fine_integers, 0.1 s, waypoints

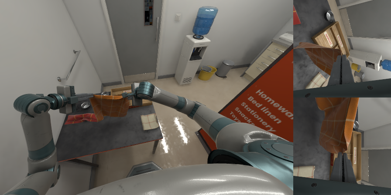R 582 11 1102, 54 34 -77, 84 -11 54, 2. L 585 240 1180, 67 -38 -64, 62 -18 76, 2. Base. Head -12 50. Camera 131 -15 1634, 62 -13 -77, -21 -98 0
58209,1053,110159,20046,19877,9894,179,58540,24044,118020,19001,13068,4670,175,0,0,0,-2088,8767

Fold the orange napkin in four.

59369,1510,112617,18893,18808,8556,0,59646,25919,116330,18436,15301,5931,0,-36,-9,-13,-2088,8767
